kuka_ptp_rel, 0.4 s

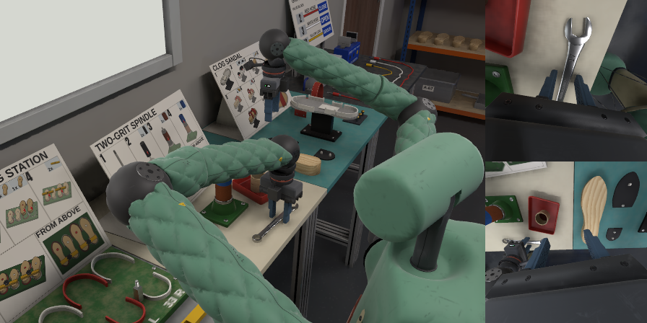R joints 32 96 -2 114 107 -116 26, 497 -625 1077, 0 0 -100, 0 -100 0, 66. L joints 113 -16 -97 100 -70 74 6, 405 -411 863, 0 0 -100, -96 27 0, 34. Torso joints 455. Camera 144 668 1681, 28 -82 -50, -94 -33 1

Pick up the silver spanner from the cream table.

L: PTP_REL {A1 -0.05, A2 0.02, A3 -0.01, A4 -0.11, A5 0.08, A6 0.08, A7 -0.12}
L: GRIP(9.2)
